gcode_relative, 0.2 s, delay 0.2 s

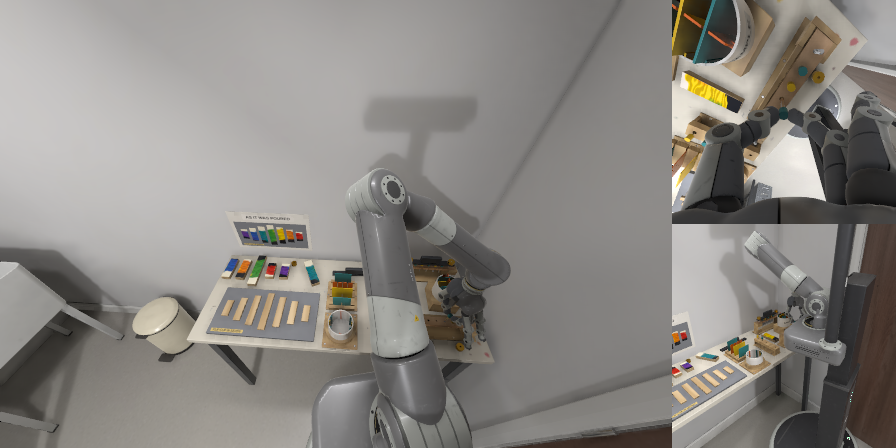R 337 -309 154, 0 0 -100, -95 -33 0, 9, tips 0 -18 175, 30 102 174, 0 14 177, -30 98 176. Base. Camera 23 145 923, 73 -10 -67, -13 -99 0

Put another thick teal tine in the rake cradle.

G91 G1 X0.1 Y0.1 Z-6.4 A0.0 B0.0 C0.0 S0.0
